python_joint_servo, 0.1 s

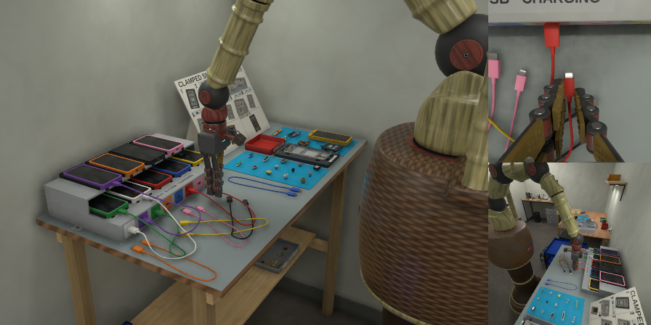R joints 3 41 35 77 -1 26 -3, 632 -29 42, -1 -1 -100, 2 -100 1, 11. Torso joints 417. Base. Camera -38 994 662, 45 -80 -40, -87 -50 1
arm.servo_j([0.046, 0.723, 0.619, 1.337, -0.015, 0.462, -0.056])
arm.gripper.move(0.011)
torso.move(0.417)
base.move(0.000, 0.000, 0.000)

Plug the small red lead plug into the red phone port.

arm.servo_j([-0.008, 0.722, 0.573, 1.298, -0.002, 0.543, -0.005])
arm.gripper.move(0.000)
